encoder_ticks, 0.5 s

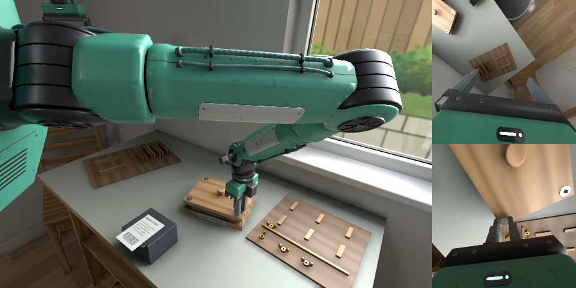R joints 60 89 -103 110 -108 51 -20, 354 -535 77, -1 0 -100, 75 -66 -1, 19. L joints 113 16 -93 80 111 -97 65, 607 19 540, 0 0 -100, 0 100 0, 110. Torso joints 825. Base. Camera -252 -444 614, 90 -1 -45, -1 -100 1
2734,3056,875,3298,818,2625,1815,19,3334,2236,992,2963,3313,941,2785,110,825,0,0,2048

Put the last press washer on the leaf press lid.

2727,3044,872,3286,821,2618,1814,34,3334,2236,992,2964,3313,941,2786,110,825,0,0,2048
